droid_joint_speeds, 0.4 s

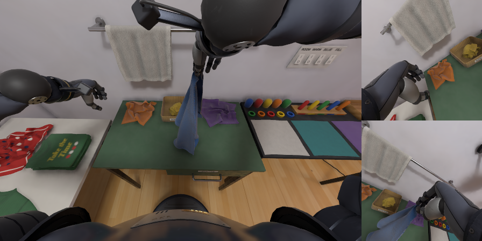R joints 126 29 -86 126 74 -99 104, 445 -47 1282, 32 4 -95, 94 -14 31, 0, tips 14 35 124, 22 50 126, 5 48 126, -13 47 122, -28 49 109. L joints 102 84 -93 132 59 -66 55, 480 319 1122, 18 0 -98, -98 0 -18, 36, tips 15 -21 124, 21 -72 125, 4 -72 126, -13 -73 122, -28 -74 109. Torso joints 752. Base. Head 0 52. Camera 126 0 1457, 62 0 -79, 0 -100 0

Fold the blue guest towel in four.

[-0.11, 0.12, -0.16, 0.12, -0.20, 0.11, 0.04, 1.00, 0.000, 0.000, 0.000, 0.000, 0.000, 0.000, 0.000, 0.000, 0.000, 0.000, 0.000, 0.000, 0.000, 0.000, 0.000, 0.00, 0.00, 0.00, 0.00, 0.00, 0.00, 0.00, 0.62, 0.000, 0.000, 0.000, 0.000, 0.000, 0.000, 0.000, 0.000, 0.000, 0.000, 0.000, 0.000, 0.000, 0.000, 0.000, 0.001, 0.000, 0.000, 0.000, 0.00, 0.00]
